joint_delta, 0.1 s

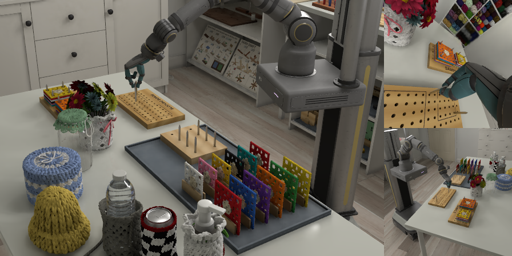R joints 11 47 20 77 -52 31 55, 654 0 113, 0 0 -100, 95 -30 0, 0, tips 13 30 104, 14 45 106, 5 37 60. Torso joints 484. Base. Camera 904 1726 828, -23 -86 -45, -97 25 1

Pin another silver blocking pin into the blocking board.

R579563535409539504371501t501504499i500497499m500500501
